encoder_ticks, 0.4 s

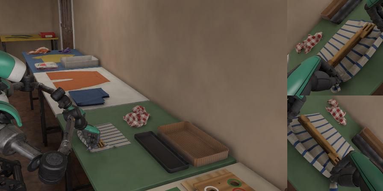R joints 69 53 -59 128 48 -81 51, 493 -115 30, -3 0 -100, 97 25 -2, 0, tips 14 41 126, 21 51 126, 3 48 126, -13 47 121, -28 49 109. L joints 95 54 -84 127 53 -75 63, 490 96 36, -3 1 -100, -97 24 3, 0, tips 14 -46 124, 22 -50 126, 5 -47 125, -12 -46 122, -28 -49 109. Torso joints 149. Base. Camera 105 -1391 768, 45 83 -33, 88 -47 3
2838,2655,1381,3504,2588,1128,2634,0,14,41,126,21,51,126,3,48,126,-13,47,121,-28,49,109,3126,2659,1093,3497,2653,1198,2765,0,14,-46,124,22,-50,126,5,-47,125,-12,-46,122,-28,-49,109,149,0,0,2048

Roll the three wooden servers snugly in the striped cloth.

2902,2567,1397,3332,2695,1084,2541,0,19,73,112,19,33,118,5,40,121,-13,47,121,-28,50,109,3164,2567,1131,3282,2814,1182,2622,0,18,-72,112,19,-33,118,5,-40,121,-12,-46,122,-28,-49,109,149,0,0,2048
